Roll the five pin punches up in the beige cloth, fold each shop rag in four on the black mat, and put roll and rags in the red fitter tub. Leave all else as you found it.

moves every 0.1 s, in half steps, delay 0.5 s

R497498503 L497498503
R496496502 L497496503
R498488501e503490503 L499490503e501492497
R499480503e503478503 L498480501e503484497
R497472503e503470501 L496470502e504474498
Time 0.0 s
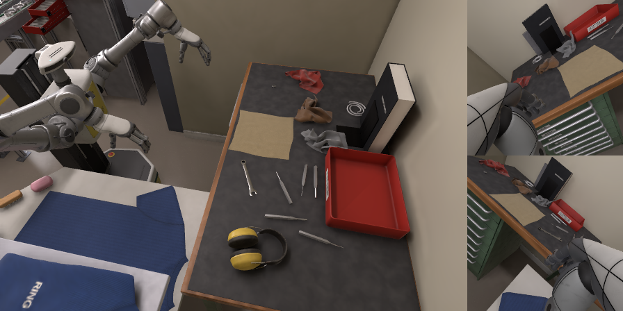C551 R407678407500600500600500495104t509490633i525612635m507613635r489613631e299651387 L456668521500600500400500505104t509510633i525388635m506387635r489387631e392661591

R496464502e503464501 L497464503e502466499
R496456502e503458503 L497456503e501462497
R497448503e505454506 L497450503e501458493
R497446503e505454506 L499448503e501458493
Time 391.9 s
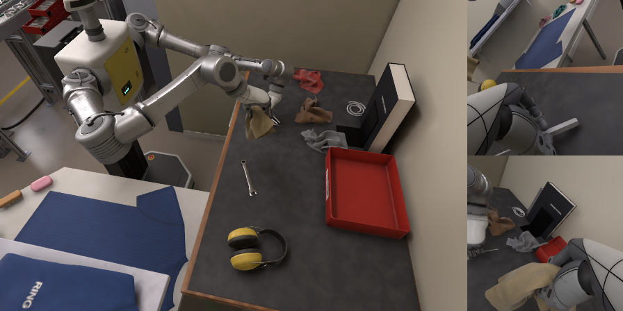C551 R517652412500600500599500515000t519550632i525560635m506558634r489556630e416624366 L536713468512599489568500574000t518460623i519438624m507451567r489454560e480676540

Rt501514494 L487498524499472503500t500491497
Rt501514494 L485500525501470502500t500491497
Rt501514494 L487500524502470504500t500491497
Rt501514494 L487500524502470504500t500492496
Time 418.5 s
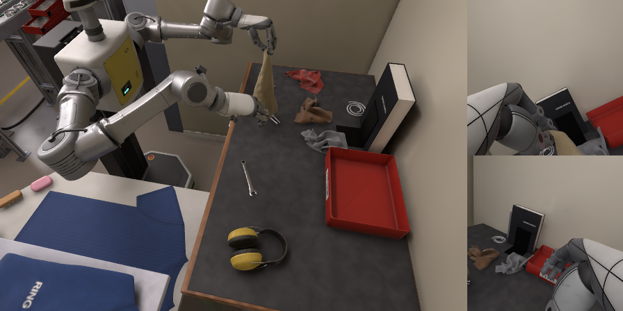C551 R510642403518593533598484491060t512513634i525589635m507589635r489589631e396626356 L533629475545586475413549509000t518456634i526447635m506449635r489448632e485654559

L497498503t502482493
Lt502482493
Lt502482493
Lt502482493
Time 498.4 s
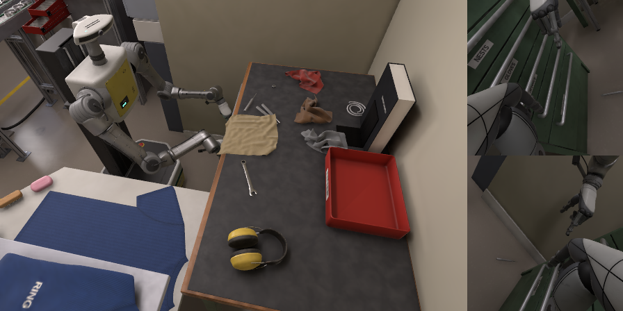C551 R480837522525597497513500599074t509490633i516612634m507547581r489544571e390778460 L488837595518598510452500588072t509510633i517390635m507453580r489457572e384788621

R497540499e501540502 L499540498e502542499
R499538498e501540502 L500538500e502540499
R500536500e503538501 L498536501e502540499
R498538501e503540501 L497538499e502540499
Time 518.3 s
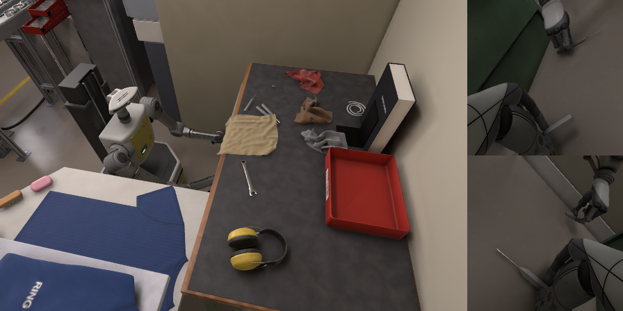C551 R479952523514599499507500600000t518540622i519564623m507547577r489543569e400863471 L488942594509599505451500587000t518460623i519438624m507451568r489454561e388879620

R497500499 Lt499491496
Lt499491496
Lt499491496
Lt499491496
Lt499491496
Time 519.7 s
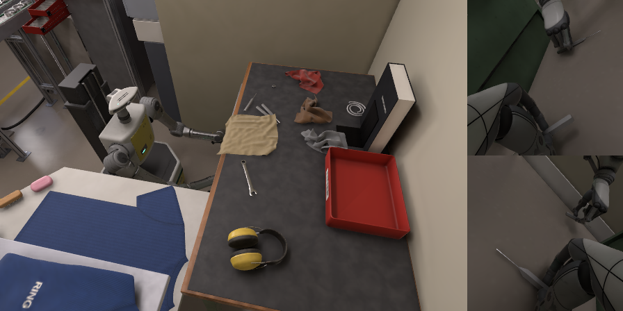C551 R479951523514599499507500600000t518540622i519564624m507547574r489544565e400863471 L488942594509599505451500587000t518460623i519438624m507451568r489454561e388879620

R500482500t500506499i501495498m500500497r500501497 Lt499491496
R498482501t500505499m500500497 Lt499491496
R498482501t500505498 Lt499491496
R500482500t500506497i501494497m500501498r500501499 Lt499491496
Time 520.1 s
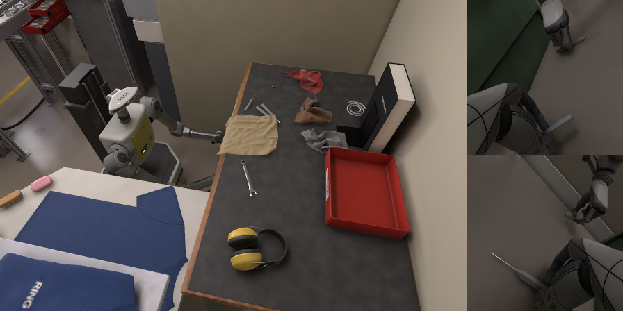C551 R478949523514599499507500600000t518540622i519563623m507547573r489545565e399864469 L488942594509599505451500587000t518460623i519438624m507451568r489454561e388879620

R500482500t500507497i501493497r500501499 Lt499491496
R500482500t500508497r500501498 Lt499491496
R500484500t500507497m500500499 Lt499491496
R500488500t500508497i501492496 Lt498491496
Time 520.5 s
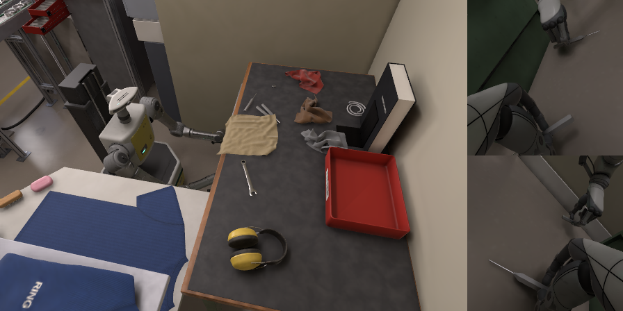C551 R478946523514599499507500600000t518541623i519563624m507548570r489546562e398864467 L488942594509599505451500587000t518460623i519438624m507451568r489454561e388879620

R500492500t500508497 Lt498491496
Rt500508497 Lt498491496
Rt500508497 Lt498491496
Rt500508497 Lt498491496
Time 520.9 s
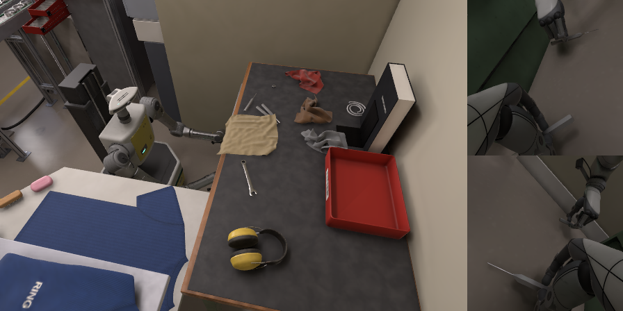C551 R479943523514599499507500600000t518541623i520562624m507548569r489547560e398865465 L488942594509599505451500587000t518460623i519438624m507451568r489454561e388879620

Rt500508497 Lt498491496
Rt500508497 Lt498491496
Rt500508497 Lt498491496
Rt500508497 Lt498491496
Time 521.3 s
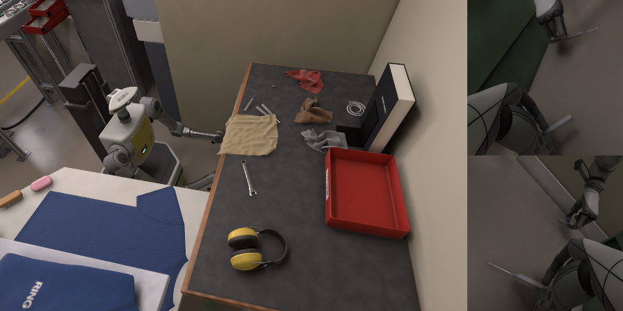C551 R479942523514599499507500600000t518541623i519562624m507548568r489547560e398865465 L488942594509599505451500587000t518460623i519438624m507451568r489454561e388879620

Rt500508497 Lt498491496
R498492501t500508497 L500492500t498491496
R498482501t500508497e500484500 L500482500t498491496e500484500
R499468498t500508497e501466502 L500466500t498491496e500468500
R500452500t500508497e501456502 L500452500t498491496e500458500
R500444500t500508497e500458496 L500444500t498491496e499458503
R500448500t500508497e501460497 L498448501t498491496e501460502
R500458500t500508497e501460502 L498456501t498491496e502460499
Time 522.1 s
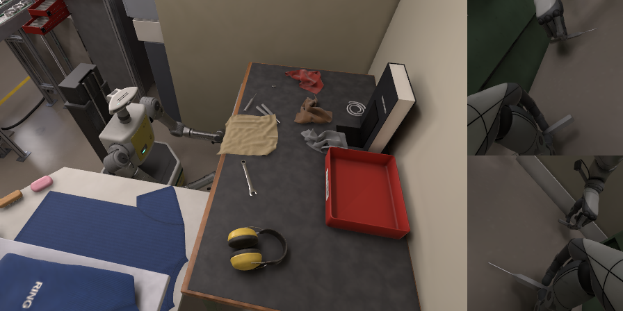C551 R478941523514599499507500600000t518541623i519562624m507548568r489547560e397864464 L488940594509599505451500587000t518460623i519438624m507451568r489454561e388878620

R500460500t500508497e502460504 L500460500t498491496e502460499
R500460500t500508497e501460502 L500460500t498491496e502460499
R497458499t500508497e501460502 L500458500t498491496e502460499
R499458498t500508497e501458502 L499458498t498491496e501460497
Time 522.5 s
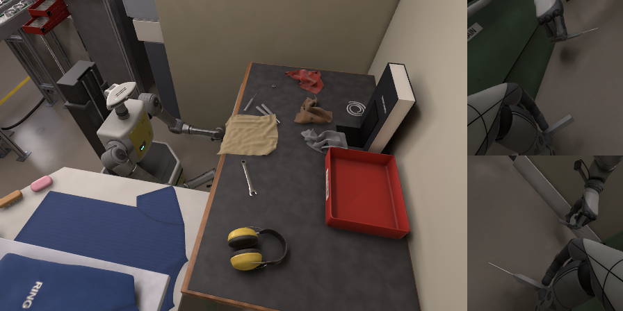C551 R479929523514599499507500600000t518541623i519562624m507548568r489547560e397855463 L488929594509599505451500587000t518460623i519438624m507451568r489454561e388868620

R500464500t500508497e502458505 L499464498t498491496e503460497
R500478500t500508497e504464509 L500478500t498491496e503468497
Rt500508497 Lt498491496
R498496501t500508497 Lt498491496
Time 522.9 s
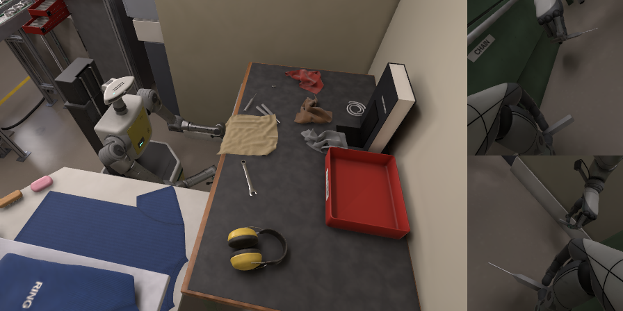C551 R478922523514599499507500600000t518541623i519562624m507548568r489547560e397846464 L488921594509599505451500587000t518460623i519438624m507451568r489454561e388860620

Rt500508497 Lt498491496
Rt500508497 Lt498491496
Rt500508497 Lt498491496
R500496500t500508497 Lt498491496
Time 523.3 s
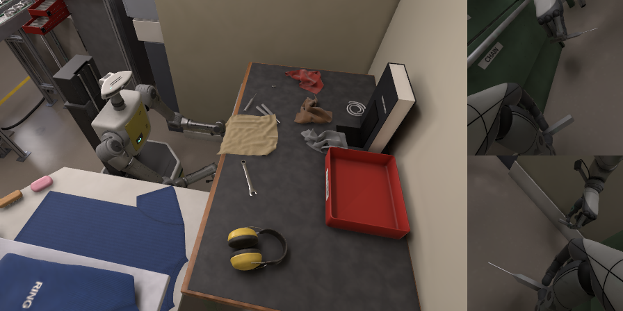C551 R479917523514599499507500600000t518541623i519562624m507548568r489547560e398839465 L488917594509599505451500587000t518460623i519438624m507451568r489454561e388853620

R500490500t500508497e502492504 L500490500t498491496e500494500
R500484500t500508497e502486504 L500482500t498491496e500486500
R498478501t500508497e501478502 L500476500t498491496e502480499
R498472501t500508497e501472502 L497472499t498491496e501474497
R499464498t500508497e501466502 L499466498t498491496e501466497
R499460498t500508497e502460504 L500460500t498491496e502460499
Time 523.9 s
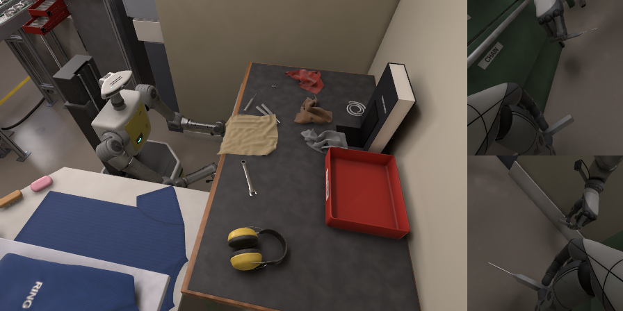C551 R479917523514599499507500600000t518541623i519562624m507548568r489547560e397839464 L488917594509599505451500587000t518460623i519438624m507451568r489454561e388853620

R500454500t500508497e503458501 L500454500t498491496e503458501
R500448500t500508497e501458497 L500448500t498491496e501458502
R500446500t500508497e500458496 L498444501t498491496e499458503
R498452501t500508497e500458500 L498450501t498491496e500458500
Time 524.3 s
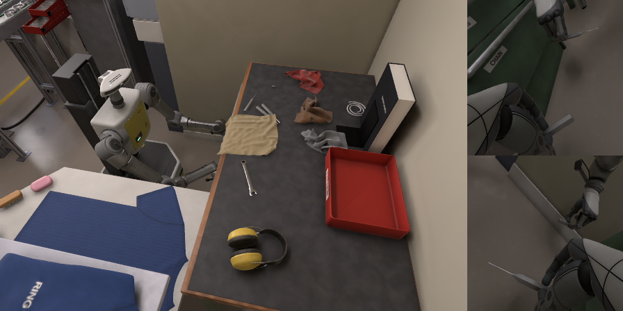C551 R479911523514599499507500600000t518541623i519562624m507548568r489547560e397834464 L488911594509599505451500587000t518460623i519438624m507451568r489454561e388848620

R497456499t500508497e501458502 L499456498t498491496e502458499
R499458498t500508497e501458502 L499458498t497491496e504458498
R500456500t500508497e503458503 L500456500t497491496e502458499
R500456500t500508497e503458501 L500456500t497491496e502460499
